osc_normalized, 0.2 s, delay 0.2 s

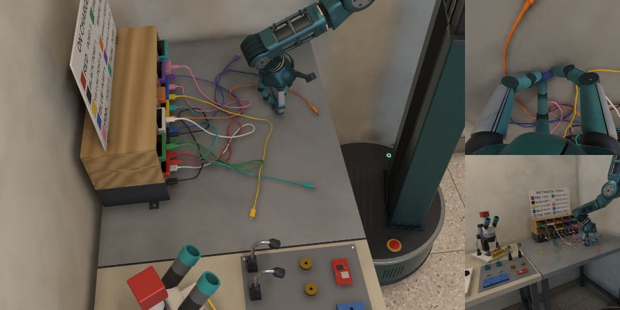R 329 68 17, 2 -4 -100, 67 75 -1, 19, tips 0 -11 154, 27 15 153, -10 6 153. Base. Camera 245 1081 1058, 13 -61 -78, -99 -14 -6

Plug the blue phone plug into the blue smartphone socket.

[0.000, 0.000, 0.000, 0.000, 0.000, 0.000, 0.97, 0.000, 0.020, -0.013, 0.000, 0.000, 0.000, 0.009, -0.008, 0.000, 0.000, 0.000, 0.000]
